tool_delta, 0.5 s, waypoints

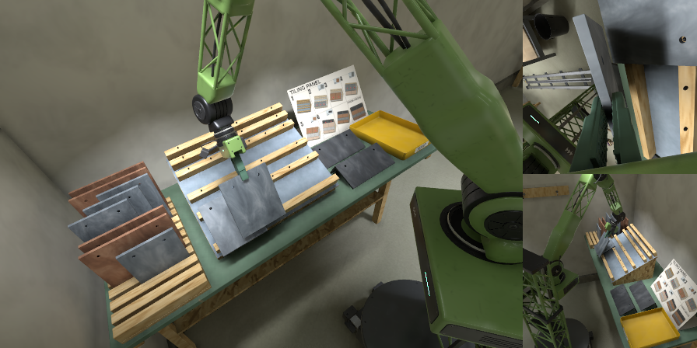R -128 514 568, 25 87 -42, -45 49 75, 8. Camera 712, -10 65 75, 99 15 0

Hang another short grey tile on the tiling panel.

R411518505519499500492
